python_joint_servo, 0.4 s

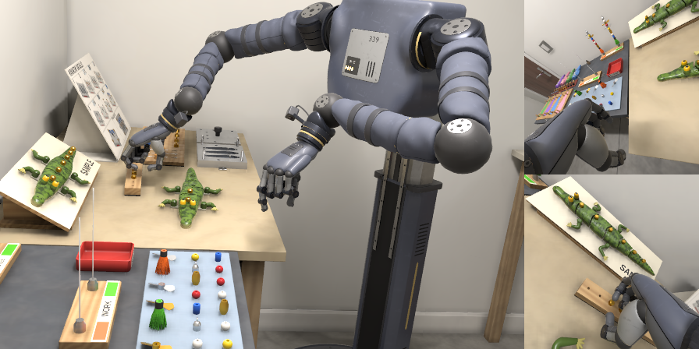R joints 51 66 -82 109 23 -64 91, 506 -362 44, 3 -2 -100, 89 -46 3, 12, tips 17 28 106, 17 66 107, 6 44 74, -10 40 66, -22 40 58. L joints 57 41 -87 130 22 -90 88, 420 100 104, 0 0 -100, -100 0 0, 34, tips 15 -13 124, 15 -80 125, 6 -43 74, -10 -41 66, -21 -39 60. Torso joints 794. Base. Camera 1177 1020 527, -58 -76 -29, -81 59 9
right.servo_j([0.893, 1.155, -1.429, 1.903, 0.410, -1.123, 1.583])
right.gripper.move(0.012)
right.move_thumb(0.017, 0.028, 0.106)
right.move_index(0.017, 0.066, 0.107)
right.move_middle(0.006, 0.044, 0.074)
right.move_ring(-0.010, 0.040, 0.066)
right.move_little(-0.022, 0.040, 0.058)
left.servo_j([0.990, 0.707, -1.522, 2.271, 0.377, -1.579, 1.536])
left.gripper.move(0.034)
left.move_thumb(0.015, -0.013, 0.124)
left.move_index(0.015, -0.080, 0.125)
left.move_middle(0.006, -0.043, 0.074)
left.move_ring(-0.010, -0.041, 0.066)
left.move_little(-0.021, -0.039, 0.060)
torso.move(0.794)
base.move(0.000, 0.000, 0.000)

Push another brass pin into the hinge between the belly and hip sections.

right.servo_j([0.891, 1.182, -1.420, 1.858, 0.425, -1.047, 1.535])
right.move_thumb(0.017, 0.027, 0.107)
right.move_middle(0.006, 0.043, 0.074)
right.move_little(-0.021, 0.039, 0.059)
left.move_thumb(0.015, -0.012, 0.124)
left.move_middle(0.006, -0.044, 0.073)
left.move_little(-0.022, -0.039, 0.059)
